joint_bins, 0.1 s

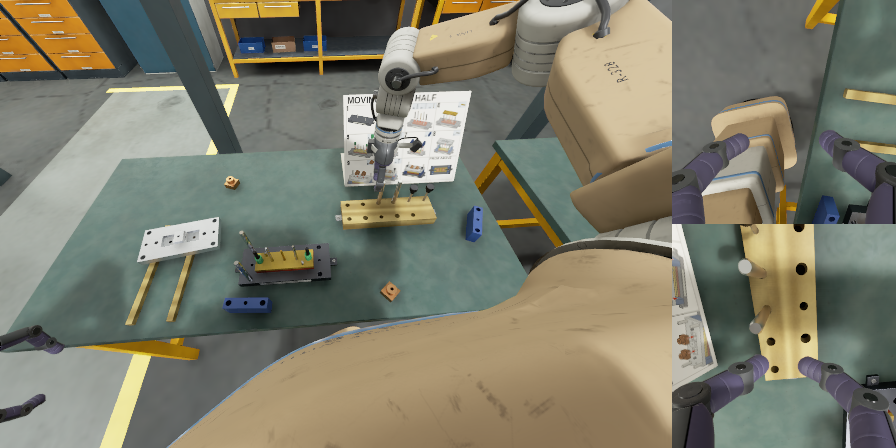R joints 105 32 -126 80 -64 17 -13, 453 -326 160, 0 1 -100, -88 47 0, 24, tips 0 -21 145, 0 20 146. L joints 111 71 -119 122 -78 1 -50, 289 417 171, 0 0 -100, 98 -18 0, 58, tips 0 38 145, 0 -37 146. Torso joints 614. Base. Head -24 56. Camera 81 -29 631, 51 -23 -83, -41 -91 0

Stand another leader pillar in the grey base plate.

125 130 129 120 127 129 119 49 128 128 128 128 128 128 128 128 128 128 128 128 128 118 128 128 128 128 128 128 129 128 128 128 128 128
